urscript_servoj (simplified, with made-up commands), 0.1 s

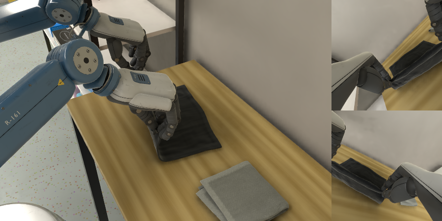R joints -32 27 6 133 -2 -63 48, 463 -424 118, 16 0 -99, 88 -46 14, 0, tips 20 58 177, 31 74 179, 5 72 179, -18 70 173, -40 73 155. L joints 14 0 -54 102 -12 -72 27, 578 -202 115, 16 0 -99, -87 47 -14, 0, tips 19 -54 177, 25 -75 179, 6 -73 178, -18 -70 173, -39 -73 155. Torso joints 627. Camera 74 -869 657, 52 56 -65, 72 -70 -2
right: servoj([-0.5569, 0.4787, 0.1101, 2.3173, -0.0364, -1.1046, 0.8339])
right: rq_move(255)
right: set_thumb([0.020, 0.058, 0.177])
right: set_index([0.031, 0.074, 0.179])
right: set_middle([0.005, 0.072, 0.179])
right: set_ring([-0.018, 0.070, 0.173])
right: set_little([-0.040, 0.073, 0.155])
left: servoj([0.2506, -0.0049, -0.9384, 1.7751, -0.2169, -1.2554, 0.4772])
left: rq_move(255)
left: set_thumb([0.019, -0.054, 0.177])
left: set_index([0.025, -0.075, 0.179])
left: set_middle([0.006, -0.073, 0.178])
left: set_ring([-0.018, -0.070, 0.173])
left: set_little([-0.039, -0.073, 0.155])
set_torso([0.627])

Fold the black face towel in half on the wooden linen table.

right: servoj([-0.5013, 0.4937, 0.1126, 2.2263, -0.0404, -1.0065, 0.8506])
right: set_thumb([0.027, 0.100, 0.157])
right: set_index([0.027, 0.049, 0.168])
right: set_middle([0.007, 0.059, 0.172])
right: set_little([-0.039, 0.074, 0.155])
left: servoj([0.3260, -0.0178, -0.9777, 1.6610, -0.2372, -1.1631, 0.5483])
left: set_thumb([0.026, -0.098, 0.157])
left: set_index([0.028, -0.049, 0.168])
left: set_middle([0.007, -0.061, 0.172])
left: set_ring([-0.018, -0.071, 0.173])
left: set_little([-0.039, -0.074, 0.155])
